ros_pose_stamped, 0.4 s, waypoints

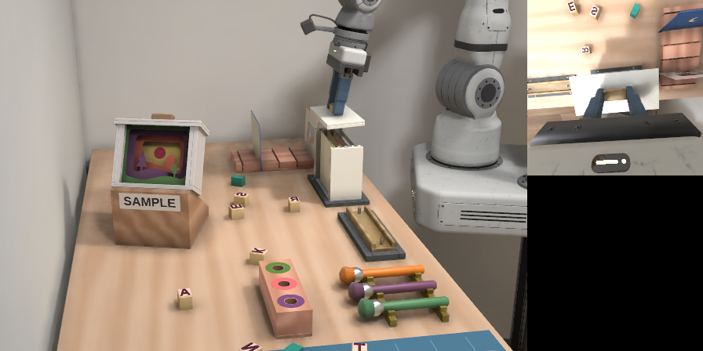R 335 176 980, 18 8 -98, 29 -96 -3, 37. Camera 249 1658 1364, 15 -93 -34, -99 -15 -1
pose: {position: {x: 0.3355, y: 0.1755, z: 0.9801}, orientation: {x: -0.984, y: -0.147, z: -0.096, w: 0.027}}
gripper: {position: 0.0373}

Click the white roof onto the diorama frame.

pose: {position: {x: 0.3401, y: 0.1740, z: 0.9508}, orientation: {x: -0.987, y: -0.144, z: -0.063, w: 0.038}}
gripper: {position: 0.0000}
